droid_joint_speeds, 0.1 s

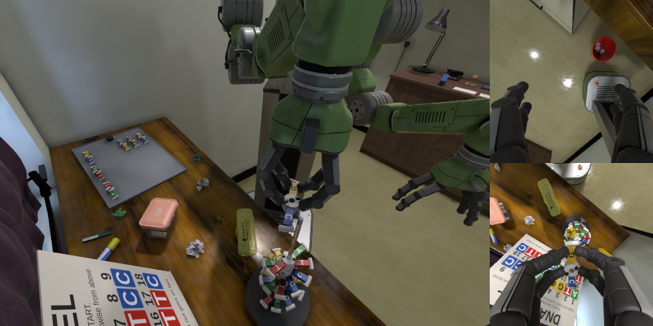R joints -26 42 60 19 103 165 40, 591 40 336, 5 -1 -100, 0 100 -1, 6, tips 18 -10 145, 18 11 145, -18 17 146, -18 -17 146. L joints 35 -36 83 71 105 165 160, 358 390 156, 0 0 -100, 0 -100 0, 126, tips 18 74 147, 18 -74 147, -18 -74 147, -18 74 147. Torso joints 693. Base. Camera 840 27 579, -76 -19 -63, -27 96 3

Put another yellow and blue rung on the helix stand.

[-0.09, 0.08, -0.26, 0.15, 0.02, -0.03, 0.17, 1.00, 0.000, 0.000, 0.000, 0.000, 0.000, 0.000, 0.000, 0.000, 0.000, 0.000, 0.000, 0.000, 0.00, -0.01, 0.00, 0.00, 0.00, 0.00, 0.00, 0.00, 0.000, 0.000, 0.000, 0.000, 0.000, 0.000, 0.000, 0.000, 0.000, 0.000, 0.000, 0.000, 0.000, 0.000, 0.000, 0.00]
